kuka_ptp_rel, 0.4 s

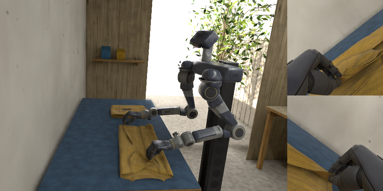R joints -34 -16 36 97 18 -9 -9, 513 -243 837, 62 0 -78, 78 0 62, 0, tips 15 40 125, 21 53 126, 4 52 125, -13 52 122, -29 53 110. L joints -9 -35 19 113 45 -14 -37, 397 259 839, 53 0 -85, -85 0 -53, 0, tips 14 -42 124, 21 -54 126, 4 -53 124, -13 -51 122, -29 -53 110. Torso joints 603. Base. Camera 619 1414 1494, -14 -96 -25, -99 12 7

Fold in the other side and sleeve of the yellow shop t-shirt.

R: PTP_REL {A1 2.12, A2 1.21, A3 -0.68, A4 2.66, A5 -1.86, A6 -7.79, A7 0.73}
R: GRIP(40.5)
R: SET_thumb({thumb_x -2.4, thumb_y -31.8, thumb_z 5.3})
R: SET_index({index_x 0.6, index_y 23.9, index_z 1.2})
R: SET_middle({middle_x -0.2, middle_y 16.8, middle_z 0.2})
R: SET_ring({ring_x 1.1, ring_y 13.6, ring_z -0.6})
R: SET_little({little_x 1.8, little_y 13.8, little_z -1.3})
L: PTP_REL {A1 4.35, A2 0.73, A3 -1.63, A4 1.98, A5 -3.97, A6 -5.17, A7 1.98}
L: GRIP(39.9)
L: SET_thumb({thumb_x -1.6, thumb_y 30.7, thumb_z 5.9})
L: SET_index({index_x 0.5, index_y -22.1, index_z 1.4})
L: SET_middle({middle_x -0.2, middle_y -16.3, middle_z 1.3})
L: SET_ring({ring_x 1.0, ring_y -13.3, ring_z -1.1})
L: SET_little({little_x 1.9, little_y -13.1, little_z -1.1})
